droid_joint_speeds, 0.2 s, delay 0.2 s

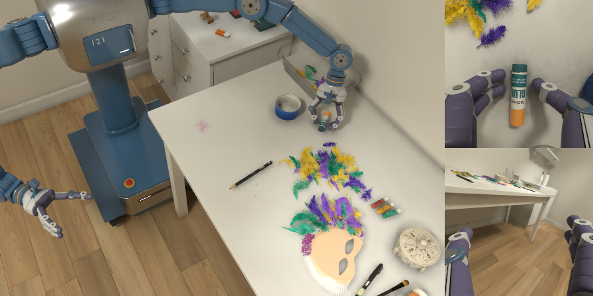R joints 115 53 102 87 -68 -103, 565 -302 22, 75 65 -6, 64 -71 30, 126, tips 0 -75 146, 12 74 147, -12 74 147. L joints 112 40 41 8 -62 -8, 645 546 20, 27 -23 -94, -82 -57 -9, 35, tips 0 27 145, 12 -26 146, -12 -26 146. Torso joints 571. Camera 1190 -192 1022, -50 31 -81, 50 87 2

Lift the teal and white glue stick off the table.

[0.01, 0.01, 0.01, -0.01, 0.01, 0.00, 0.00, 0.000, 0.020, 0.000, 0.000, -0.020, 0.000, 0.000, -0.020, 0.000, 0.01, 0.00, 0.01, -0.01, 0.00, 0.00, 0.76, 0.000, -0.021, 0.002, 0.000, 0.023, -0.002, 0.000, 0.023, -0.002, 0.000]
